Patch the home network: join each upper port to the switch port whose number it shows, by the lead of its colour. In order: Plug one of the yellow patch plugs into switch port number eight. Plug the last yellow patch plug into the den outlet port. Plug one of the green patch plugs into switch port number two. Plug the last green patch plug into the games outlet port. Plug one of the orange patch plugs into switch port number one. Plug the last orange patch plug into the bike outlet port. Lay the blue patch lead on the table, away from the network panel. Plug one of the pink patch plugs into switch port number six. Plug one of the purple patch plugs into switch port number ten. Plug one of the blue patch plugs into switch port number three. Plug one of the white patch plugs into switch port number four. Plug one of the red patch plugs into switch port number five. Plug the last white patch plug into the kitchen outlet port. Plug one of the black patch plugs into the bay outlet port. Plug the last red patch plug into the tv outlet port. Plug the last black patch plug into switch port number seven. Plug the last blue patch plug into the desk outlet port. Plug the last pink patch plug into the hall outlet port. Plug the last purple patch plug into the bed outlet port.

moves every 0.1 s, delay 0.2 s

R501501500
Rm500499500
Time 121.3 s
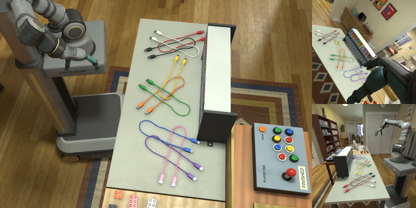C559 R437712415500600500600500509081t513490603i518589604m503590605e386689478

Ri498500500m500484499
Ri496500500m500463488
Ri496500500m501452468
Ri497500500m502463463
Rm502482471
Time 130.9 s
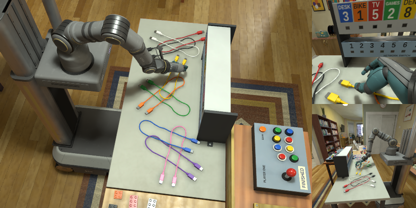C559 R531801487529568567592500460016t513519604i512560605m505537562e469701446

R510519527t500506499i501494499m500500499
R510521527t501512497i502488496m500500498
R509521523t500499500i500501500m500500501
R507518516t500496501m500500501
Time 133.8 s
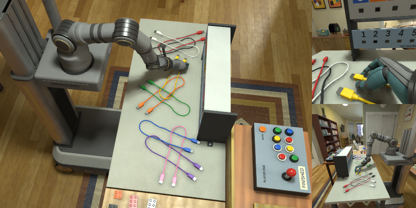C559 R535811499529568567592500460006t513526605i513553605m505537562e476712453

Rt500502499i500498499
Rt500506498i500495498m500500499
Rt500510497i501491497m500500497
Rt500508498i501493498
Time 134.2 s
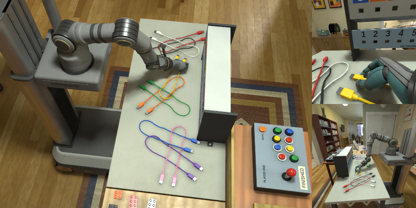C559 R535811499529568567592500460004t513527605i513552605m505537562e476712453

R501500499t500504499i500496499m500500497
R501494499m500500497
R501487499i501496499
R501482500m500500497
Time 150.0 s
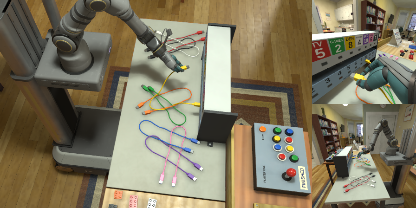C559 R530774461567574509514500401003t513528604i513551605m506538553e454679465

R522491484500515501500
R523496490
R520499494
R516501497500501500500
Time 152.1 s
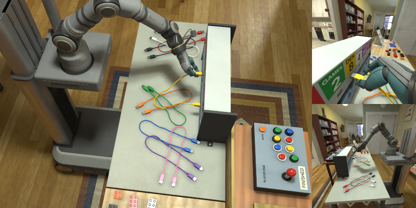C559 R544770452566575492489500401003t512528604i513551605m506538553e462686464

R510500502500508500500m500500499
R510501502500508500500t506530484i507469483
R511501502500508500500
R512502501500508500500i507469483
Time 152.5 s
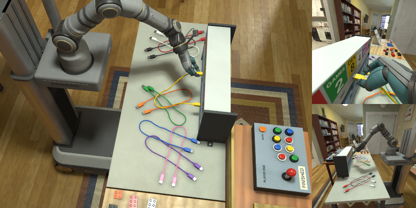C559 R545769452565575487481500402001t512530603i513551605m506538553e464688465

R513502501500507500500
R514502501500506500500
R513502501500505500500
R513501501t510528485
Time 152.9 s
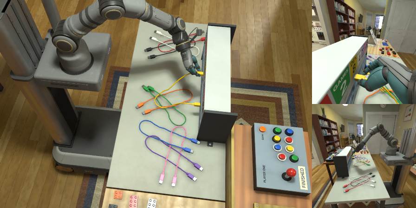C559 R547769452563575482473500404001t510531603i513552605m506538553e467692466

R515502501
R515502501t508527486i507468482
hold
hold
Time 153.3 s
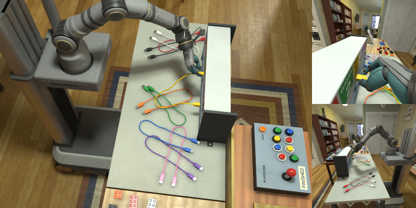C559 R548769452562575479469499405000t508533602i513553605m506538553e469694466

hold
hold
R505503501t508520491i505473488
R500503501t503507498i502490497
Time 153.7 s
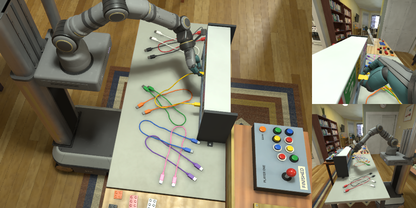C559 R549769452562576479468499405000t505534601i513553606m506538553e469694466

R499503501t500499500i500501500
Rt500498500
R500502501t500498500i500501500
R500500501t500497500i500501500
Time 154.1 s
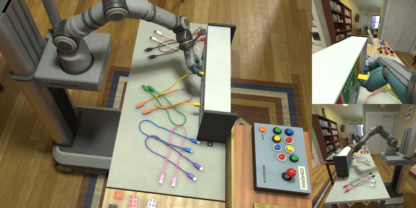C559 R549769453563575479469500405002t505533602i513556606m506538553e468693466

R498497502t501492501i500504499m500500501
R495493502t504490502i500505499m500499505
R488487503501498500500t505491502i500505499m500498506
R481482504501495501500t505493502i500502500m500499506
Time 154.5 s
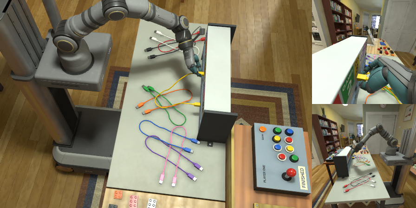C559 R548768453563575479469500405010t506526602i513560605m506537554e467692467

R471484503501487502500t504496501i500499500m500500505
R463490502501479503500
R460497500500472504500i500498500m500500503
R461502498500468505500
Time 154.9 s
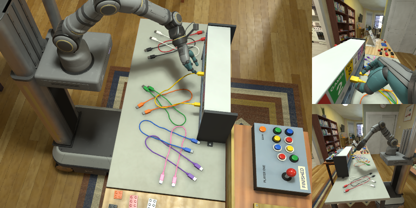C559 R539763455564576487481500402016t512520604i513561605m506536561e458682466

R469505497500465506500
R476507496499465507500
R482509496499464507500
R485509496498464506500
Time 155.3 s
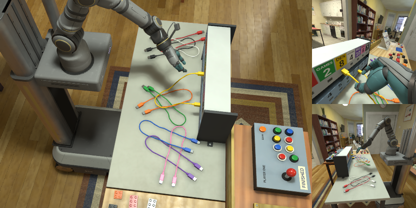C559 R528763455561579510517500401016t512519604i513560605m506536562e443673465

R487511496498464506500
R488512497498465506500
R490515498498465506500e482497480
R490518498497466506500e485501468
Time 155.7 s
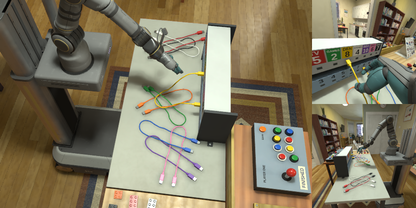C559 R523766455548583530554499416016t512519604i513560605m506536562e437671462

R489519497496465505500e483506454
R490517498496464504500
R491515499496463502500
R491513498495463501500
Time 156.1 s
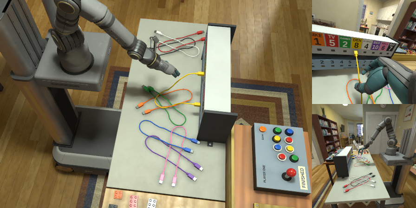C559 R518771454528587541581502442016t512519604i513560605m506536562e435673449

R491512497495464500500
R491512496495464499500
R491514495495464499500
R490515495495464498500
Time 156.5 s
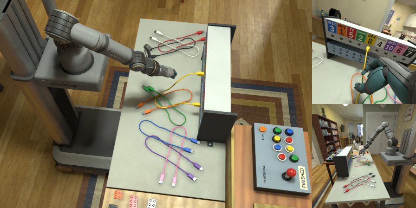C559 R513776454508589544598502478016t512519604i513560605m506536562e427686424

R490515496495464498500
R489516498495464498500
R488517500495464499500
R488518500495464499500
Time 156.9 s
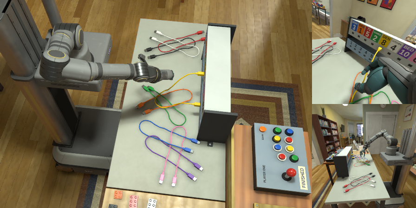C559 R509780453493592539598500517016t512519604i513560605m506536562e420710408

R488518500495464498500
R488519500496466498500
R491522500497472498500
R493525500498480498500e499519498
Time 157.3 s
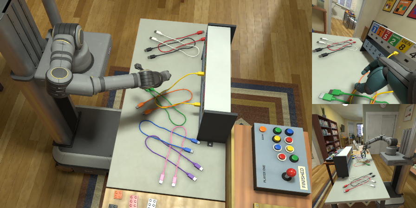C559 R503786452481594528582500557016t512519604i513560605m506536562e422723404

R497523500498488499500e495516498
R499519500e494508499
R501512500
R502507500500499500500
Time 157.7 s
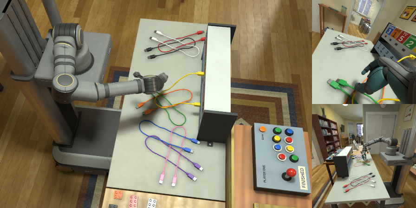C559 R502792452479595523573500568016t512519604i513560605m506536562e424730404

hold
hold
R501502499
hold
hold
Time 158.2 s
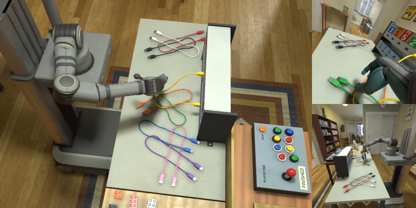C559 R502793452478595523573500569016t512519604i513560605m506536562e424730404

hold
R497506506t501500500i500499500
R491510512499499499500t501505499i501494499m500501499
R486516518t500501500i500498500m499501500
R484521519499498499500t500505499i500495499
R488524515t500499501i500502501
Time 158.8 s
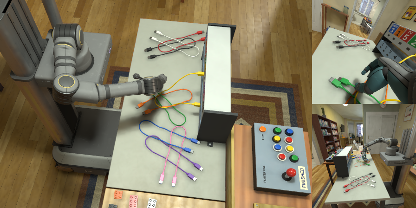C559 R500795454479595522572500569013t513521604i513557605m506536562e423730404

R494526508
R499526503
R501525500i499500500e494509499
R501522500
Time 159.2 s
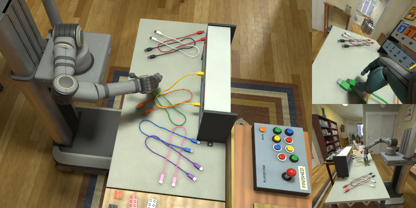C559 R496803459479595521571500570014t513521605i513558606m505537562e423732404

R501518500
R501512500
hold
hold
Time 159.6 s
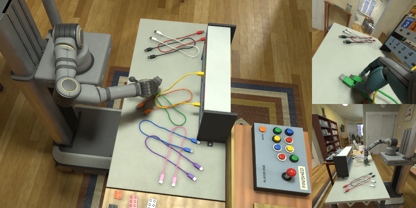C559 R496808459479595522571500570014t513521605i513558606m505537562e424735404

hold
hold
R502503499502500503500
R503504498506501506500t500499500
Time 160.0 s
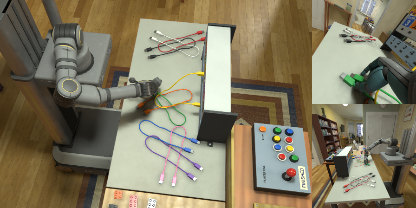C559 R496809459479595522571500570014t513521605i512558606m505537562e424736404

R504505498510501510500
R504505497513501512500
R504506497514500514500
R504506497515501514500
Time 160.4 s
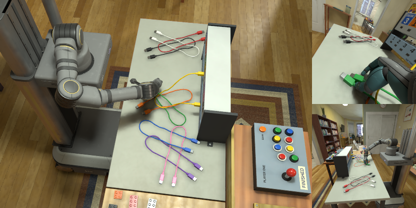C559 R496810459473592528572500569014t513521605i512558606m505537562e426740404

R503506498514501513500
R503506498511501511500
R502505499507500507500
R502504500504500504500
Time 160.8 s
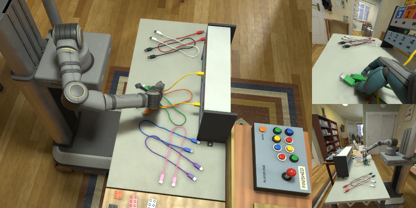C559 R497810458461582542573500569014t513520605i512558606m505537562e430746406

Rt499499500
R501503500t499500500i500496500
Ri500494500
Ri500494500
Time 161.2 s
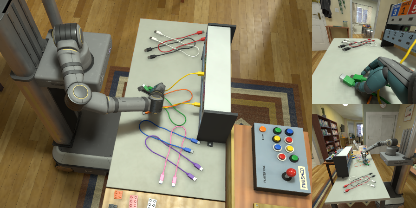C559 R497810458457578546573500569015t513520605i512558606m505537562e431747406

Ri501493500
Ri501494500
Ri501494500
Ri501493500
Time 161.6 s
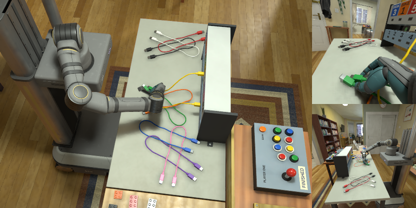C559 R497810458457577546573500569011t513520604i513551606m505537562e431747406

Rt500505499i501494498
Rt500510498i501490496m501500498
Rt500514497i502488495m501500497
R501502500
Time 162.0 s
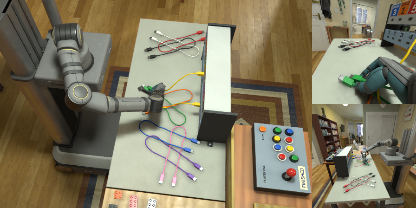C559 R497810458457577546573500569008t514521604i514546606m505537562e431747406

R501495500m500500497
R502488500m500500497e487492496
R502482499
R502481499
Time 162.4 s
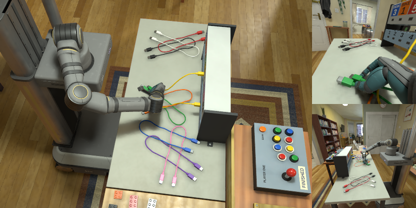C559 R496810458457578546573500569006t513523604i514546605m506537559e431746406

R501486499m500500497
hold
hold
Rm500500498
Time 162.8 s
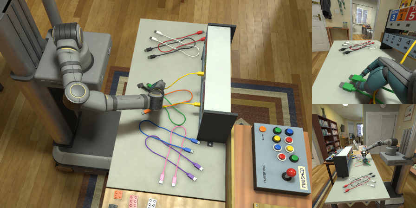C559 R496804458457578546573500569006t512523604i514546605m506537556e429744406

hold
hold
R502496500
R503489501500502500500
R505481502500507500500
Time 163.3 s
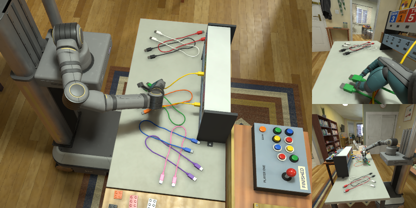C559 R496803458457578546573500569006t512523604i514546605m506537553e429744405

R508476504501513501500
R512475507502520501500
R515477509503527502500e471481495
R517479511503531502500e469477495
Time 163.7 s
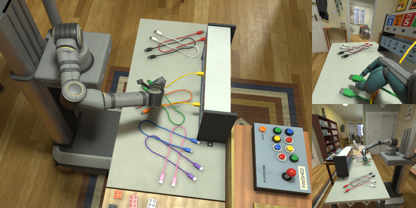C559 R498797459461577550578500562006t512523604i514546605m506537553e426739404

R518481511503533501500e470474497
R517481512503533501500
R517482513503533500500
R517482513504533500500
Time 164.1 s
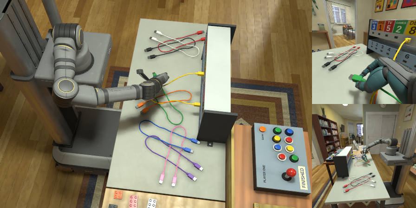C559 R503790463478575562594500533006t512523604i514546605m506537553e421732403

R517482514504533500500
R517482514504533500500
R517481514504534500500
R518483514503534499500
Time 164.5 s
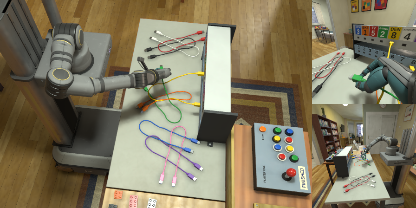C559 R509783468501573568600500497006t512523604i514546605m506537553e423713407

R518486514503534498500
R519494514502534498500
R519501513502535497500
R519509513502535497500
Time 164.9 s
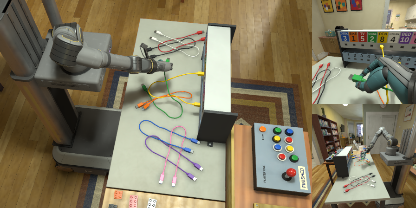C559 R515778473526570566592501462006t512523604i514546605m506537553e436689425

R519513513501535497500
R519517514501534498500e546513527
R518518515501534498500e547522524
R518520517501534499500e548529524
